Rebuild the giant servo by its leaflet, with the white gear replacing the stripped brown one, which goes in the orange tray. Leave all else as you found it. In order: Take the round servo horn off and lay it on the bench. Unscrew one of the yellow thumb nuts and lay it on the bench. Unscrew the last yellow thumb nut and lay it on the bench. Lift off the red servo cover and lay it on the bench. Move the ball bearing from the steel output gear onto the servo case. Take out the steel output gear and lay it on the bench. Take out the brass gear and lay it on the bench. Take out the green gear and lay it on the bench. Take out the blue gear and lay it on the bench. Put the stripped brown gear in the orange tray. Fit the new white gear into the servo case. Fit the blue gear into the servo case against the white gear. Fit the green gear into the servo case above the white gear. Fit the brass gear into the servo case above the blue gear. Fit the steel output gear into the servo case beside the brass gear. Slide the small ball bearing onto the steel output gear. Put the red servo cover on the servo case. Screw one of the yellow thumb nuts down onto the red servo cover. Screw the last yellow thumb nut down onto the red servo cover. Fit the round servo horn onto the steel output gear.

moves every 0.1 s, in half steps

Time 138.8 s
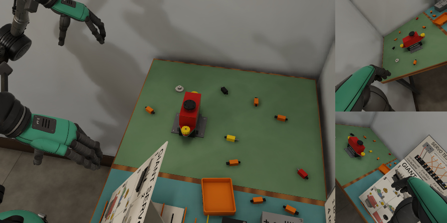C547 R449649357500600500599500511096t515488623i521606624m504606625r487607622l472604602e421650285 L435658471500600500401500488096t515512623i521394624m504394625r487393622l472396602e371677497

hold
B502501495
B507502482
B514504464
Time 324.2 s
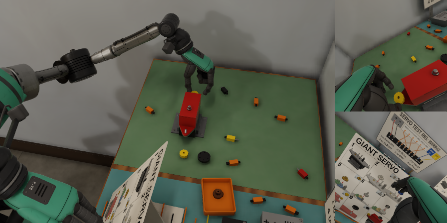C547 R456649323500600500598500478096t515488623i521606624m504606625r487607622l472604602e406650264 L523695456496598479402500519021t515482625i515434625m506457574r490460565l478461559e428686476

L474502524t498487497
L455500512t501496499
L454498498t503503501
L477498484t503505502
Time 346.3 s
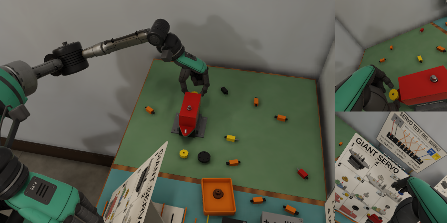C547 R456649323499600500598500478096t515488623i521606624m504606625r487607622l472604602e406650264 L519696454501598480400500496017t515476624i515431625m506456575r490460566l478461559e420684483

Lt500496500i500504500
Lt500497500i500505500
Lt500501500i500505500
Lt500501500i500501500
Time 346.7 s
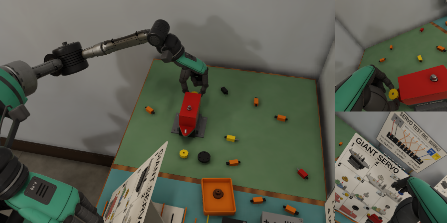C547 R456649323499600500598500478096t515488623i521606624m504606625r487607622l472604602e406650264 L519696454501598480400500496013t515474624i515436626m506457574r490460566l478461559e420684483

Lt500494499i500505498m500500499r500500499
Lt501488497i502510496m500500497r500500497l501499498
L497498501499504502500t501485496i502514495
L500498500500518500500i502513496m500500497r500500497l501499497
L500498500500532500500t501488497m500500497r500500497
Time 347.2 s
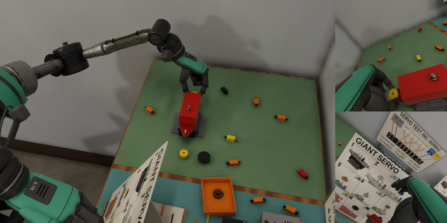C547 R456649323499600500598501478096t515488623i521606624m504606625r487607622l472604602e406650264 L519696454500598479400500501010t515471624i515437625m506456571r490460563l479460557e421684483

L500498500500538500500m500500497r500500497l500500498
L501498498498540499500m500500497r500500497l500500498
L501498498498540499500
L499496497500534500500t497488497m500500497r500499497l500499498
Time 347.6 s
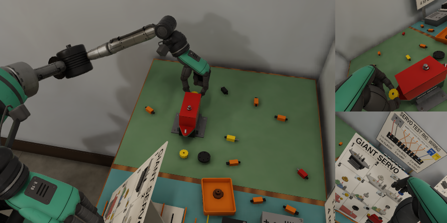C547 R456649323499600500598500478096t515488623i521606624m504606625r487607622l472604602e406650264 L520696454494598480404500528010t519471624i515437625m506456568r490460560l479460554e424685480

L499496497500520500500
Lt495488496m500500497r500499498l500499498
hold
Lm500499498r500499498l500499498
L499498502
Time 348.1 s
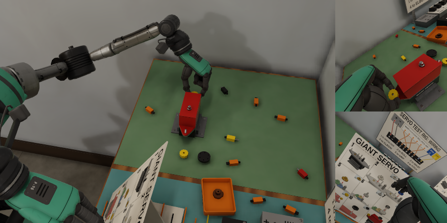C547 R456649323499600500598501478096t515488623i521606624m504606625r487607622l472604602e406650264 L519696454492598480407500536010t518472624i515438625m506456564r490458556l478458551e426685478

Lt496489497i502511497m500499499
Lt498495499i501505499l500500501
Lt500501500i500499500m500501501r500501501
Lt500501500m500501501
Lt499502500i500499500r500500501
Lt499502500i500498500
Lt499503500i500498500
Lt500502500
Lt499500500i500498500m500499503r500502503l501502502
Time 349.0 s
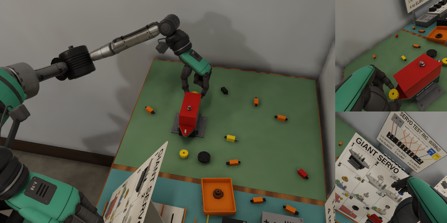C547 R456649323499600500598501478096t515488623i521606624m504606625r487607622l472604602e406650264 L519696454492598480407500536016t518475624i515434625m507456564r490458557l478458552e426685478

L500488500t498502500i500496500m500500506r500503503l500501503
L500472500i500496500m500502505r500501506l501503504
L499452494504502498500t498502500m500501504l501502503
L495436485508502495500m500501504r500500503l501501503
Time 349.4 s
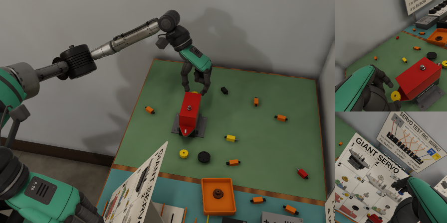C547 R456649323499600500598501478096t515488623i521606624m504606625r487607622l472604602e406650264 L519691454493598481407500537019t516477624i515429625m507457570r491460563l479461556e428683478

L492430464511504493500m500499503r500500502
L486436439514504492500m500500502l500500502
L479458416518506490500m500499502r500499502
L475482403519506488500
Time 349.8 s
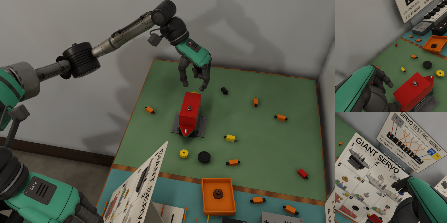C547 R456649323499600500598500478096t515488623i521606624m504606625r487607622l472604602e406650264 L517679443498600491408502539020t515478624i515429625m507457573r491460565l479461559e431680475

L474508397520508487500l500499501
L476524398520508487500
L477538401522508488500
L478548406520508487500
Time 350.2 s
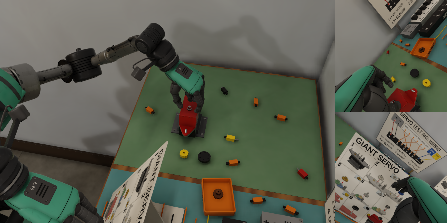C547 R456649323499600500598501478096t515488623i521606624m504606625r487607622l472604602e406650264 L513682425506600504410504544020t515478624i515429625m507456574r491460566l479461559e433684472

L479562416519508488500e503522488
L481572427516506489500e499524490
L488574448512504491500
L491568469509504494500
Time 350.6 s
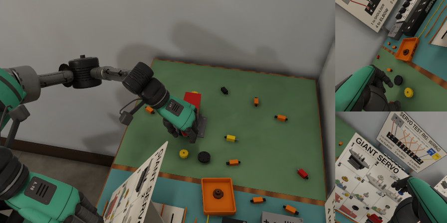C547 R456649323499600500598501478096t515488623i521606624m504606625r487607622l472604602e406650264 L509697408516597518413505549020t515478624i515429625m507456574r491460566l479461559e433689470

L497548486
L498526496503502499500
hold
L500502500500500500500
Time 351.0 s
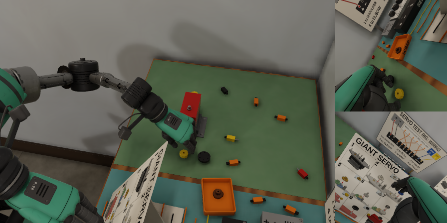C547 R456649323499600500598501478096t515488623i521606624m504606625r487607622l472604602e406650264 L509704407517596520414505550020t515478624i515429625m507456574r491460566l479461559e432691470

hold
hold
L504504498
L507508497
L507514497
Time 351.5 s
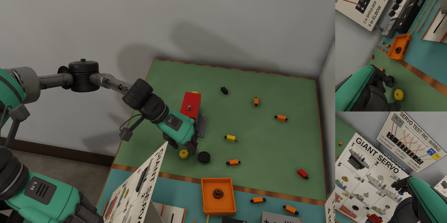C547 R456649323499600500598500478096t515488623i521606624m504606625r487607622l472604602e406650264 L510704406517597520414505550020t515478624i515429625m507456574r491460566l479461559e432692470

L503518499
L500520500
L499518502
hold
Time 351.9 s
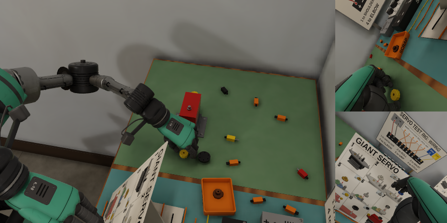C547 R456649323499600500598501478096t515488623i521606624m504606625r487607622l472604602e406650264 L510708406517596520414505550020t515478624i515429625m507456574r491460566l479461559e431693470

hold
hold
Lt500496500i500504500
L500500500
Lt500496500i500504500
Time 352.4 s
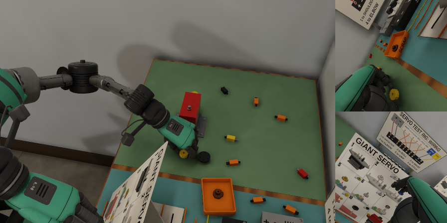C547 R456649323499600500598500478096t515488623i521606624m504606625r487607622l472604602e406650264 L510709406517596520414505550015t515474624i515432625m507456574r491460566l479461559e431693470

Lt500496500i500504500
Li500504500
Lt500496500i500504500
Lt500499500i500502500
Lt500495498i501506498m500500498r499500498l500500499
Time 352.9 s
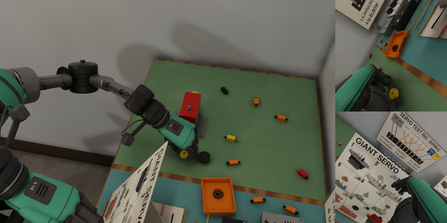C547 R456649323499600500598500478096t515488623i521606624m504606625r487607622l472604602e406650264 L510709406517596520414505550011t515472625i515435626m507456574r491460566l479461559e431693470

Lt500492498i501508498m500500497r499500497l501500497
Li501507498m500500497
Lt501491498i501507498m500500497r500500497l501500497
Li501508498m500500497r500500497
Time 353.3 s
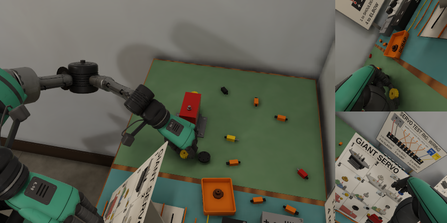C547 R456649323499600500598501478096t515488623i521606624m504606625r487607622l472604602e406650264 L510709406517596520414505550010t515471624i516436625m507456571r490460563l479460556e431693470

Lm500500497l500500498
Lm500500497r500500497l500500498
hold
L498496499m500500497r500499497l500499498
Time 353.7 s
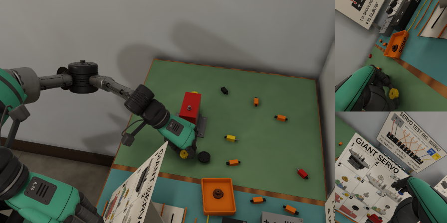C547 R456649323499600500598501478096t515488623i521606624m504606625r487607622l472604602e406650264 L510709406517596520414505550010t515471624i516436625m507456567r490460559l479460554e431693470

L498490499
L499470502m500500497r500499498l500499498
L500440507
L502418520
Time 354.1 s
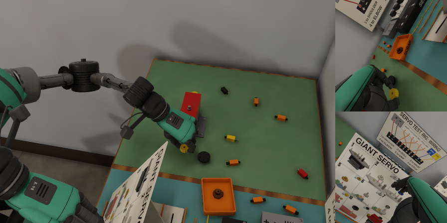C547 R456649323499600500598501478096t515488623i521606624m504606625r487607622l472604602e406650264 L510703407517597520414505550010t515471624i515436625m507456564r490459557l478459552e433691469

L505410538m500499499r500499499l500499499
L505432550
L506470551
L505502538
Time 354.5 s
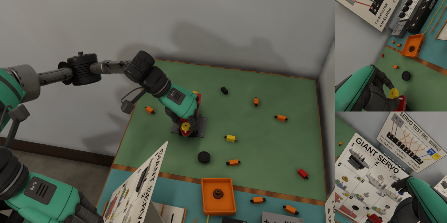C547 R456649323499600500598500478096t515488623i521606624m504606625r487607622l472604602e406650264 L511690415517597520414505550011t515471624i515436625m507455563r490458556l478458551e433686472

L503512518
L501508503
L498504499
hold
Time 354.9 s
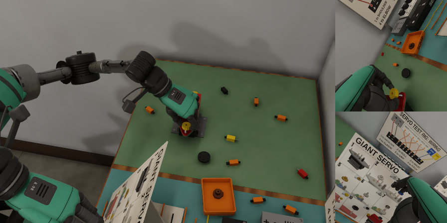C547 R456649322499600500598501478096t515488623i521606624m504606625r487607622l472604602e406650264 L512692418517596520414505550011t515471624i515436625m507455563r490458556l478458551e431686473

hold
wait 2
L497500501
L496502500t501493498i501507498r500499500
Ll501500501
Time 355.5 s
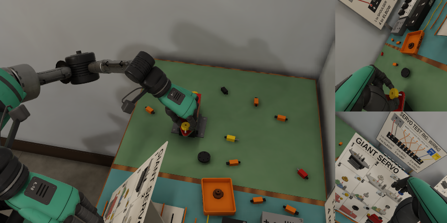C547 R456649323499600500598501478096t515488623i521606624m504606625r487607622l472604602e406650264 L511692418517596520414505550011t515471624i515436625m507455563r490458556l478458551e431686474

L497504501m500500501
L499508502t501493499
L500512500
L500512500
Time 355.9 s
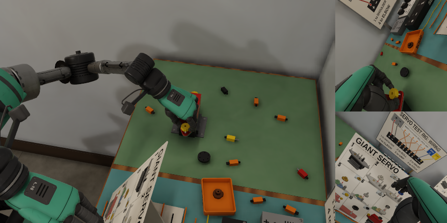C547 R456649323499600500598500478096t515488623i521606624m504606625r487607622l472604602e406650264 L511694418517596520414505550011t516471624i516436625m507455564r490457556l479458552e430687474

L500514500
L500512500
L498510499
L498508499
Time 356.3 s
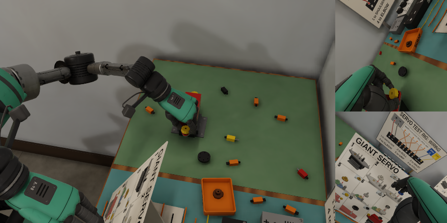C547 R456649323499600500598500478096t515488623i521606624m504606625r487607622l472604602e406650264 L511696418517596520414505550011t515471624i515435625m507455564r490457556l479458552e429688474

hold
L499506502
hold
hold
L500500500500500500500
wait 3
L500500500
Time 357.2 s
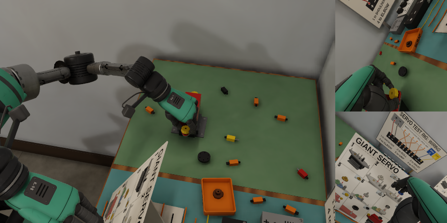C547 R456649323499600500598500478096t515488623i521606624m504606625r487607622l472604602e406650264 L511696418518596520414506550010t515471624i515435625m507455564r490457556l479458552e429688475

hold
hold
hold
Lt501495499i501506499r500500501
Lt500498500i500502500r500500501
Lt500501500i500499500r500500499
Lt500501500r500500499
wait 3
L488500500500494500500
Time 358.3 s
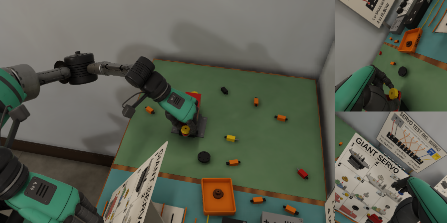C547 R456649323499600500598500478096t515488623i521606624m504606625r487607622l472604602e406650264 L511696418518596520413506550013t515472624i515434625m507455564r490457557l479458552e429688474

L477504500498488499500
L470504496498486499500
L475502491499486497500
L496500479501486498500i501509499
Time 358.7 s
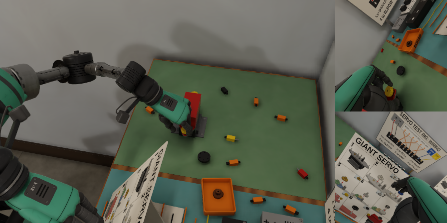C547 R456649322499600500598501478096t515488623i521606624m504606625r487607622l472604602e406650264 L507696416518596521409508541016t515472624i515427626m507455564r490457557l479458552e428688476

L522500471500486500500i501511498
L542496477500486500500i501509498
L545496492499488497500t500501500i500501500m500502503r500501504l500502502
L525496509499492497500i500497501m500501503l500501503
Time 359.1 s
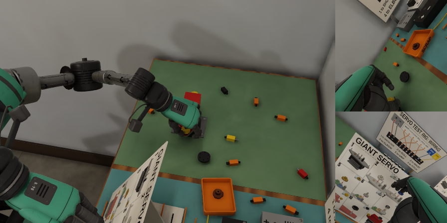C547 R456649322499600500598501478096t515488623i521606624m504606625r487607622l472604602e406650264 L513696413516596522406508533013t516474625i516437625m507456565r490458557l479459552e434690468

L504498521l500501502
L498500527t497497499m500500502r500500502l500500502
L504500528t494498499r500500502
L514500527t491498500m500500502l500500502
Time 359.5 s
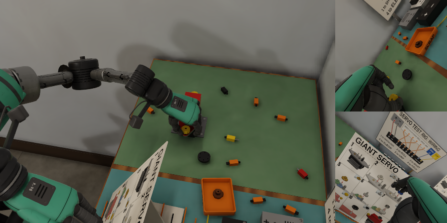C547 R456649322500600500598500478096t515488623i521606624m504606625r487607622l472604602e406650264 L514696416516596521406508532017t524477625i516433625m507456568r490458562l478460555e433689470

L518502528t488497500m499500502r500501502
L507504530t486492499
L488506530t489486497m500500502
L466504517t495489498m500500502l501501501
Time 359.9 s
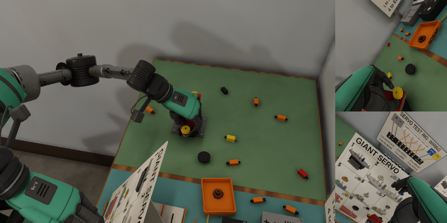C547 R456649323499600500598501478096t515488623i521606624m504606625r487607622l472604602e406650264 L513696421516596522406508532010t515470624i516433625m506457570r491459563l478460557e431689473

L460504508t494494498
L474502496t494500500i499500500
L492502486t497504500
L495500478t498506501i501507499
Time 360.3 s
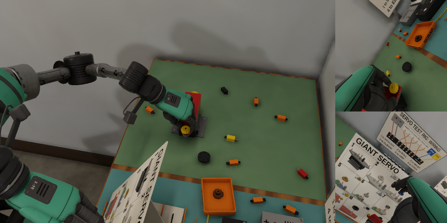C547 R456649323499600500598501478096t515488623i521606624m504606625r487607622l472604602e406650264 L510697420516596522405509531010t510468623i514428626m506457571r491459563l479461557e428688475

L489500477t501506501i501507499
L480500478t505504501i502509498
L478500479t505503501i502511498
L496498476i502514498
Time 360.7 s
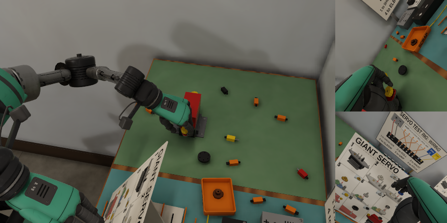C547 R456649322499600500598501478096t515488623i521606624m504606625r487607622l472604602e406650264 L507697416516596522406509532015t514473624i515429626m506457571r491459563l479461557e430689473

L521496473i501514497
L539494482i501509498
L543496496i499498500m500500501r500500501l500500501
L523498509i499494502m500500502r500500502
